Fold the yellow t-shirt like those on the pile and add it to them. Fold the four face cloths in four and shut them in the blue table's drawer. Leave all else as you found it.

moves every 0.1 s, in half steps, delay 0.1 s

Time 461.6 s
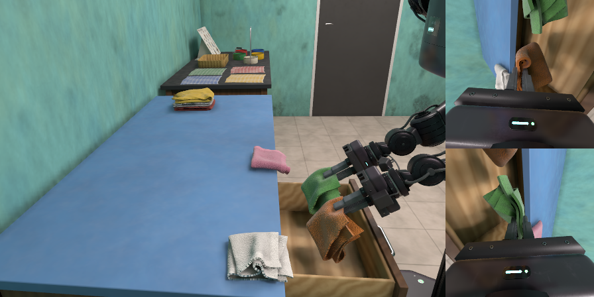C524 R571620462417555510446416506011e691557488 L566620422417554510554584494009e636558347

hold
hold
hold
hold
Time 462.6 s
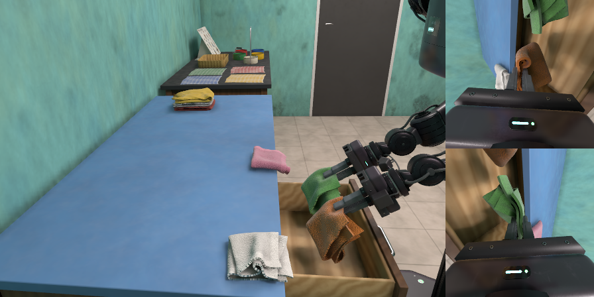C524 R570620462417555510446416506011e690558488 L566620422417554510554584494009e636558347

R481526503e471526523 L481524503499500503500
R478528505 L479528503
R476530506498500501500 L477530504501500502500
R473530506499500503500 L474530503501500502500
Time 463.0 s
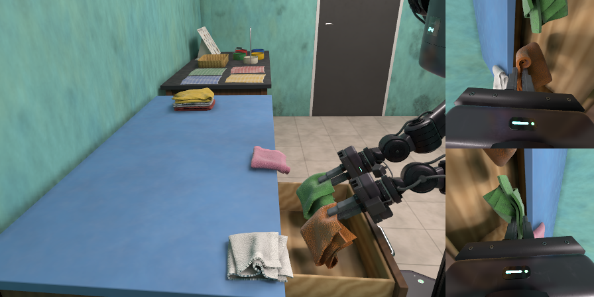C524 R566626463416554510446416507011e684562491 L561626422416553510553585494009e634560350

R470530503 L470528503
R468530504499500503500 L466528505499500503500
R464526506500500504500 L464526506500500504500
R463520507500500504500e459520509 L462520505500502504500
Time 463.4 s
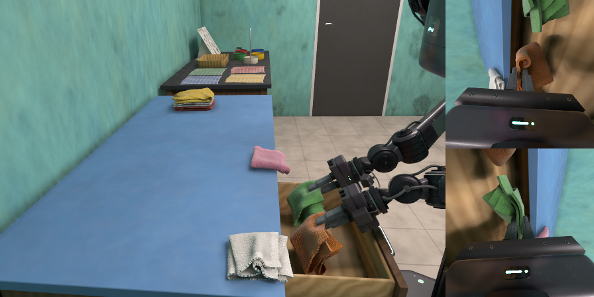C524 R559633463415552510449414506011e676566490 L554633423415551510551586494009e631563354

R463518507500500504500e457520517 L463518507500502504500
R463516507500500504500e457516510 L463516507501500506500
R464514506500500504500 L464514506
R468514504 L468512504500500504500
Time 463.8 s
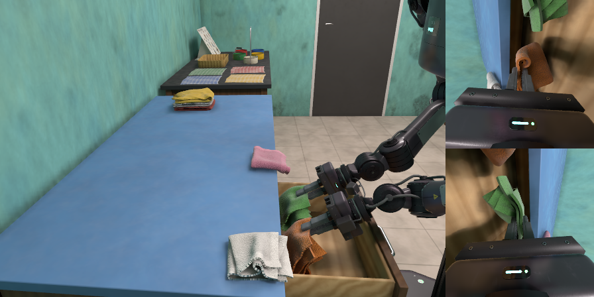C524 R550637465413549510452413506011e667570492 L545637424413548510548588494009e628565358

R475512505499500503500 L474512503
R481510503 L481512503
R494512501 L493510504500500500500
R504512500499500498500 L505510502499500498500
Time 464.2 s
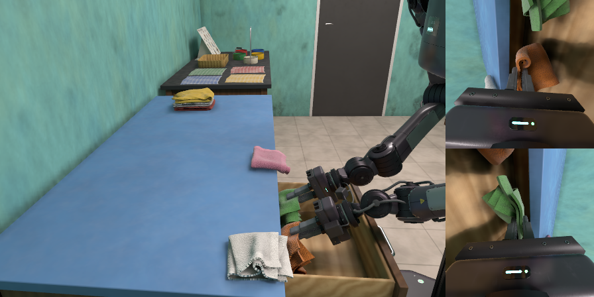C524 R544640465413548510453412506011e662571491 L539640425412547510547588494009e626566361

R513512499 L515512498501500497500
R520512498500500496500 L520514498500500496500
R524510498499500494500 L523510496499500494500
R527506499497500490500 L526506497498500492500
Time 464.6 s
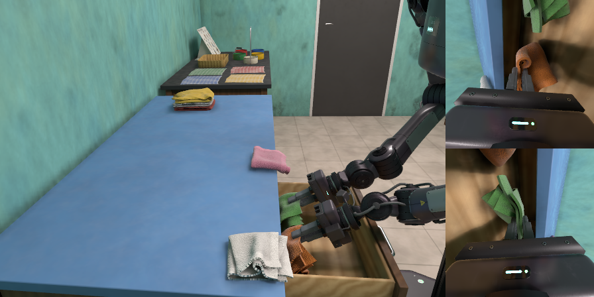C524 R547643465414550510450414506011e664571491 L542643424414550510550586494009e627566360

R529504498499500489500 L529502498499500489500
R529504498499500489500 L531502499499500489500e502492483
R529504498498500488500 L529504498499500489500
R526506497498500488500 L524506498498500488500
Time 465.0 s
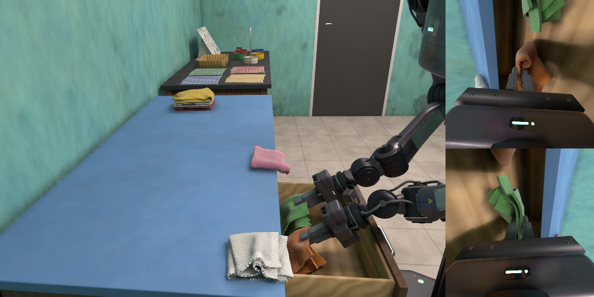C524 R553645464418557509444418507011e668570491 L548644424418557510556582493009e628565357

R521506500498500488500 L521506500498500488500
R516504500499500489500 L516504500500500491500
R510502501
R504500500 L504500500
